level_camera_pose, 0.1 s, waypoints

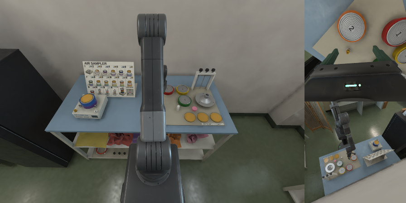R 58 697 665, -1 100 -1, 58 1 82, 110. Base. Head 1 49. Camera 1571, 0 76 65, 100 0 0
R514674416499600499558501582110 B500500500 E500500

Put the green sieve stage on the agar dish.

R534676418500600500560500580110 B500499500 E499500
